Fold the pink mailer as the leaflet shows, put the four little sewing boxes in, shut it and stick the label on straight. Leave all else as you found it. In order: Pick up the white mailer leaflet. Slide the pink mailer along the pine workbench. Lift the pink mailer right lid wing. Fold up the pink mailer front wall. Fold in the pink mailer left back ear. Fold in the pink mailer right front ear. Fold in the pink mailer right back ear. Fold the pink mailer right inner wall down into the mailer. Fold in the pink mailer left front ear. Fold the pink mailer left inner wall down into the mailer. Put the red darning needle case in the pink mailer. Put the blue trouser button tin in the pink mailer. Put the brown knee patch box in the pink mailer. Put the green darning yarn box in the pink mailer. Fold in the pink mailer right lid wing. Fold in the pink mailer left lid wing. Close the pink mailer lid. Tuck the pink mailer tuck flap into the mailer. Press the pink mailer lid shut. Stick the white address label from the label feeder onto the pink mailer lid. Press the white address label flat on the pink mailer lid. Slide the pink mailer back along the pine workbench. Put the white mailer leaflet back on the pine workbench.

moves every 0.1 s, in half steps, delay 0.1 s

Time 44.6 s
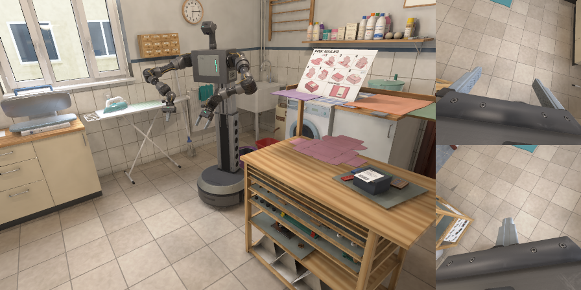C523 R386656754483579441404500527000e348573830 L454656704449579465444500583110e545582695

L502500499 B497501465
R502498499 B498501472
B499501480
B499501486
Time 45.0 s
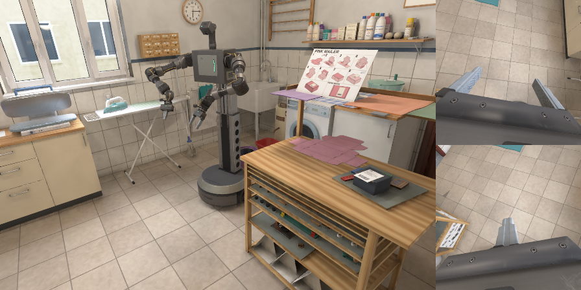C523 R380656764478579442406500535000e349573844 L444656708446579470451500587110e534582692

R502500496 L503502498 B500501493
B501501498
L502500499 B504501501
B508501503
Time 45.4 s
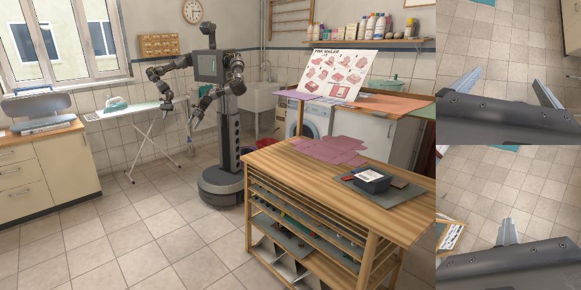C523 R379656765478579443407500536000e348573844 L443656709446579470452500588110e533582692

B512501505
B515501504
B519500505
B523500506
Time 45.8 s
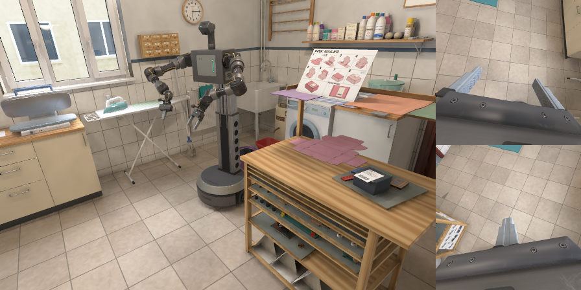C523 R377656757479579442406500534000e344573836 L442656702447579469449500586110e533582688

B527500509
B530500510
B534500510
R499502498 B537500512
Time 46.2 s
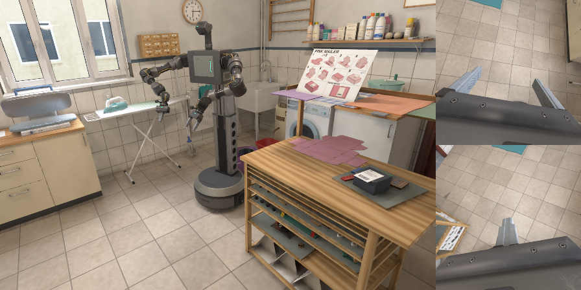C523 R373656743481579441405500530000e337573820 L440656691448579467446500584110e531582680

Re499496498 B541500514
B544500516
B547500518
B550500521
